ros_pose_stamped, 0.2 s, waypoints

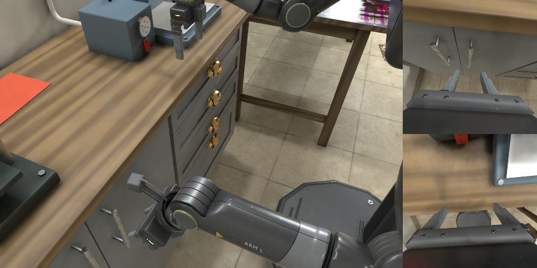R 599 4 901, 0 0 -100, 0 -100 0, 110. L 482 472 756, 62 -1 -79, 0 -100 0, 50. Camera 226 715 1344, 31 -64 -71, -91 -42 -2
right_pose: {position: {x: 0.5985, y: 0.0039, z: 0.9014}, orientation: {x: 1.000, y: -0.001, z: -0.001, w: 0.001}}
right_gripper: {position: 0.1100}
left_pose: {position: {x: 0.4825, y: 0.4716, z: 0.7557}, orientation: {x: 0.945, y: -0.001, z: 0.327, w: 0.003}}
left_gripper: {position: 0.0496}

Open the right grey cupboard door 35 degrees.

right_pose: {position: {x: 0.5986, y: 0.0041, z: 0.9013}, orientation: {x: 1.000, y: 0.000, z: -0.001, w: 0.000}}
left_pose: {position: {x: 0.4968, y: 0.4724, z: 0.7446}, orientation: {x: 0.927, y: -0.003, z: 0.374, w: -0.001}}
